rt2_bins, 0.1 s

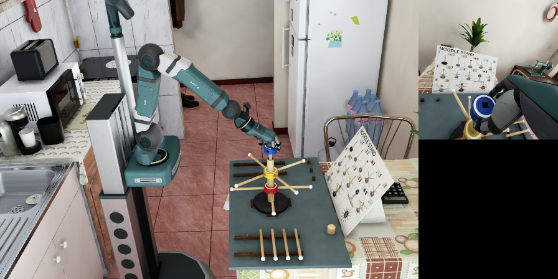R 551 -3 301, 21 32 -92, 86 -51 2, 32, tips 16 14 124, 15 77 125, 6 44 63. Base. Camera 531 -1474 1192, -13 86 -50, 99 11 -8

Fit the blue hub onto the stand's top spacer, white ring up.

0 129 128 126 128 128 128 210 128 128 128 128 128 128 128 128 128 128 128 128
